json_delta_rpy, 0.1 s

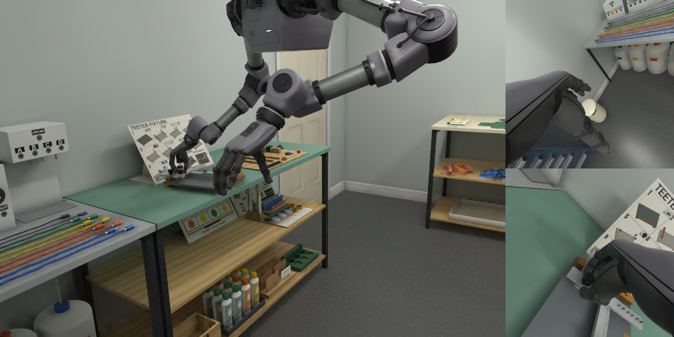R 238 -552 76, -1 0 -100, 67 -74 -1, 28, tips 15 25 124, 22 68 125, 5 68 125, -11 40 65, -27 37 59. L 320 389 278, 0 0 -100, -100 0 0, 96, tips 15 12 123, 26 -105 124, 5 -106 125, -16 -106 122, -40 -102 103. Base. Camera 647 1191 541, -38 -89 -26, -91 41 -4

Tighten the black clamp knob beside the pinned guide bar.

{"right": {"position": {"x": 0.0, "y": 0.8, "z": 0.3}, "rotation": {"roll": 0.1, "pitch": 0.1, "yaw": 8.0}}}
